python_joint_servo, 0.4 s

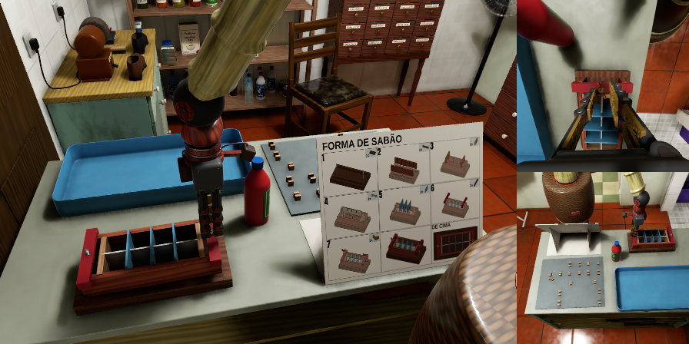R joints -35 31 28 88 -1 32 -44, 518 346 126, 1 0 -100, -99 17 -1, 28. Torso joints 268. Base. Camera -15 502 678, 71 -35 -61, -44 -90 1
arm.servo_j([-0.616, 0.547, 0.483, 1.540, -0.013, 0.554, -0.772])
arm.gripper.move(0.028)
torso.move(0.268)
base.move(0.000, 0.000, 0.000)

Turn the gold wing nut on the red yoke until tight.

arm.servo_j([-0.613, 0.548, 0.483, 1.539, -0.006, 0.555, -0.780])
